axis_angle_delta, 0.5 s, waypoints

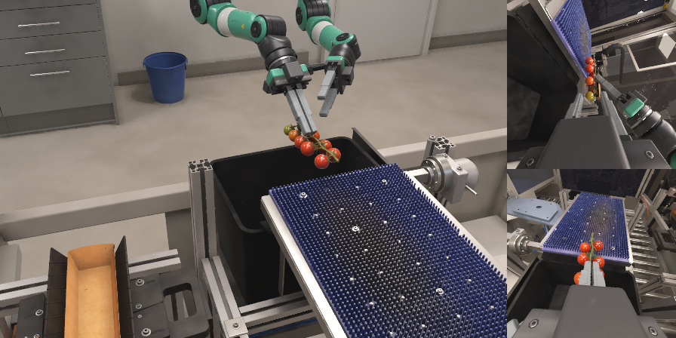R 645 -35 62, 82 8 -57, 11 -99 0, 3. L 543 43 59, 79 -59 -17, 5 -22 98, 33. Base. Camera 1474 -416 566, -79 25 -55, 30 95 1

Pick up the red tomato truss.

right position: -1.7 1.7 -1.0; rotation: -0.12 0.24 -0.96 2.7; gripper: 0.0
left position: -0.8 -1.3 -1.5; rotation: -0.90 0.23 0.38 5.7
base: 0.0 0.0 0.0
